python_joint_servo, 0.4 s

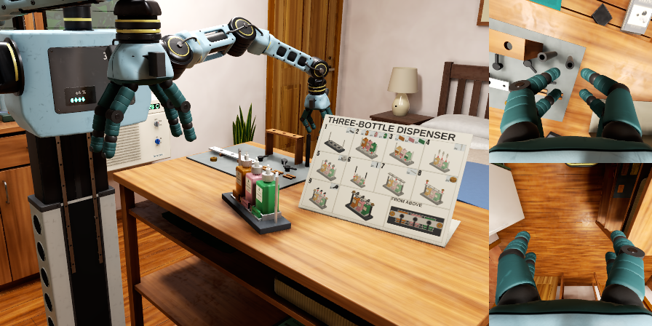R joints 114 21 -101 64 -69 98 132, 555 -126 383, 0 0 -100, 0 100 0, 112, tips 19 -66 131, 19 66 131, -19 66 131, -19 -66 131. L joints 39 109 -87 52 -54 59 -47, 123 813 172, -5 17 -98, 97 26 0, 28, tips 18 22 131, 19 -22 131, -19 -23 131, -19 22 131. Torso joints 797. Base. Camera 1116 -442 548, -70 64 -31, 67 74 1
right.servo_j([1.996, 0.374, -1.760, 1.125, -1.203, 1.713, 2.312])
right.gripper.move(0.112)
right.move_thumb(0.019, -0.066, 0.131)
right.move_index(0.019, 0.066, 0.131)
right.move_middle(-0.019, 0.066, 0.131)
right.move_ring(-0.019, -0.066, 0.131)
left.servo_j([0.686, 1.896, -1.521, 0.903, -0.946, 1.027, -0.825])
left.gripper.move(0.028)
left.move_thumb(0.018, 0.022, 0.131)
left.move_index(0.019, -0.022, 0.131)
left.move_middle(-0.019, -0.023, 0.131)
left.move_ring(-0.019, 0.022, 0.131)
torso.move(0.797)
base.move(0.000, 0.000, 0.000)

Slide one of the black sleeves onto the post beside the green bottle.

left.servo_j([0.710, 1.779, -1.656, 0.787, -0.840, 0.959, -0.889])
